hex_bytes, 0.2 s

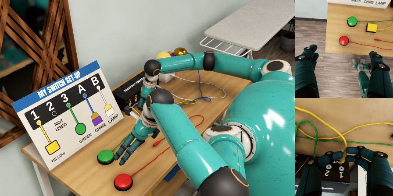R -19 894 1129, -15 99 8, -39 2 -92, 4, tips 0 -10 130, 12 13 128, -12 9 131. L -45 701 693, -32 92 23, 60 1 80, 126, tips 0 75 145, 12 -74 147, -12 -74 147. Base. Camera 1725, -1 60 80, 100 1 0

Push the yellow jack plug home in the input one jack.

73D82989783480389CFFF800800800800800800800800800800800800800800800000800800800800800800800800800800800800
